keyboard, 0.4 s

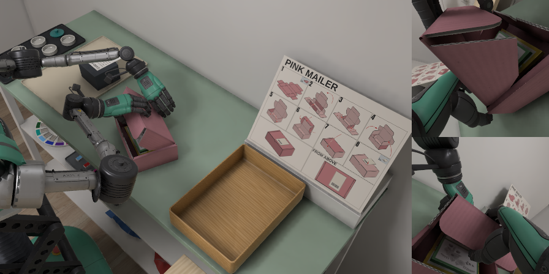R -228 1008 985, 44 88 18, 80 -47 36, 61, tips 15 11 124, 21 86 126, 4 87 125, -12 86 122, -28 83 109. L -158 1078 1091, 40 91 9, -41 9 91, 60, tips 15 -9 125, 21 -84 125, 4 -84 125, -13 -85 122, -27 -87 109. Base. Camera 1947, 0 75 66, 100 0 0

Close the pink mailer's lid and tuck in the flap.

R> a3 f25 s1 k4 j10 x14 thumb -1 -6 1 index 0 2 0 ring 0 1 0 little 0 -1 0
